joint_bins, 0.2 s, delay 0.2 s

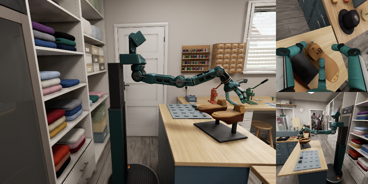R joints 18 77 37 14 -72 107, 762 -262 1159, 28 -52 -81, -75 -64 14, 66, tips 0 -56 152, 34 20 152, -24 14 152. Torso joints 685. Base. Camera 161 -1211 1433, -7 98 -21, 100 7 -2

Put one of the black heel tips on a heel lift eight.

116 113 168 126 104 135 113 128 128 128 128 128 128 128 128 128 128 128 128 128
